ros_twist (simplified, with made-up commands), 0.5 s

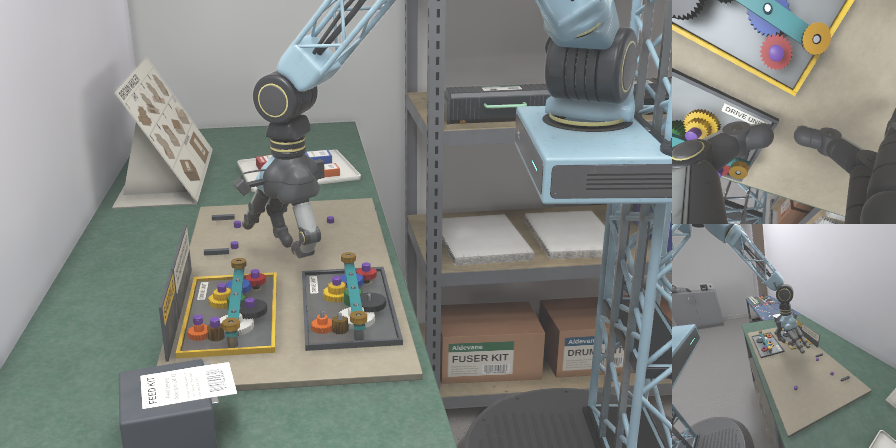R 596 203 68, 2 -4 -100, 56 -83 4, 21, tips 0 -23 157, 30 121 160, 0 21 161, -30 124 157. Base. Camera 407 1512 639, 8 -92 -37, -100 -7 -3

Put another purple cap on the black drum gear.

twist: {linear: {x: 0.179, y: -0.176, z: -0.004}, angular: {x: 0.00, y: 0.01, z: 0.73}}
gripper: {position: 0.021}
thumb: {thumb_x: 0.000, thumb_y: 0.000, thumb_z: 0.000}
index: {index_x: 0.000, index_y: 0.001, index_z: -0.001}
middle: {middle_x: 0.000, middle_y: 0.000, middle_z: 0.000}
ring: {ring_x: 0.000, ring_y: 0.000, ring_z: 0.000}
cmd_vel: {linear: {x: 0.000, y: 0.000}, angular: {z: 0.000}}
